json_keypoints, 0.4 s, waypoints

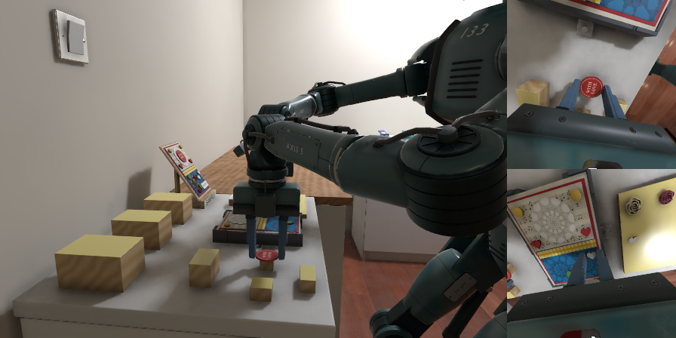R 468 -55 48, 0 0 -100, -2 -100 0, 20. L 468 153 33, 0 0 -100, -100 1 0, 41. Base. Camera 426 710 291, 11 -97 -19, -99 -12 0
{"right": {"points": [468.4, -54.9, 167.7, 468.6, -35.0, 47.7, 467.8, -74.8, 47.7]}, "left": {"points": [468.0, 153.2, 152.6, 437.2, 153.3, 32.7, 498.0, 152.6, 32.5]}, "base": [0.0, 0.0, 0.000]}

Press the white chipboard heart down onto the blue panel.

{"right": {"points": [468.3, -54.9, 167.4, 468.3, -41.5, 47.4, 467.7, -68.3, 47.4]}, "left": {"points": [467.9, 153.2, 152.8, 439.6, 153.2, 32.8, 495.4, 152.6, 32.7]}, "base": [-0.2, 0.0, 0.000]}
